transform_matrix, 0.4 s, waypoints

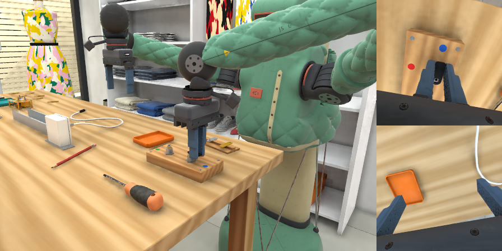R 723 -195 166, 0 0 -100, 0 -100 0, 110. L 744 177 58, 0 0 -100, 99 11 0, 15. Camera 1182 604 308, -66 -69 -29, -72 69 0
right matrix: 1.000 0.000 -0.002 0.723 0.000 -1.000 -0.001 -0.195 -0.002 0.001 -1.000 0.166; gripper: 0.110
left matrix: -0.108 0.994 -0.002 0.744 0.994 0.108 0.002 0.177 0.003 -0.002 -1.000 0.058; gripper: 0.015

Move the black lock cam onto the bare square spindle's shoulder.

right matrix: 1.000 0.000 -0.001 0.723 0.000 -1.000 -0.001 -0.195 -0.001 0.001 -1.000 0.166
left matrix: -0.107 0.994 -0.002 0.743 0.994 0.107 0.002 0.177 0.003 -0.002 -1.000 0.052; gripper: 0.000
